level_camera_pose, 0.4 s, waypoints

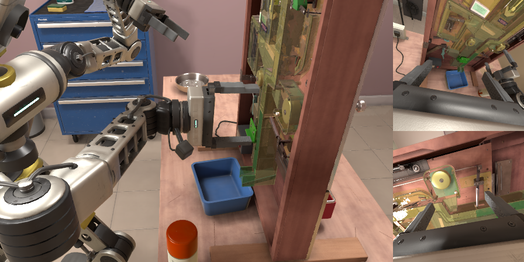R 102 342 556, 100 4 8, -4 100 0, 110. L -47 268 832, 81 50 -32, -20 -28 -94, 110. Camera 660, 0 56 83, 100 0 0
R526585389600504508496600500110 L488567458581550468480472406110

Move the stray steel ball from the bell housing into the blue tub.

R526585389599506508494600499070
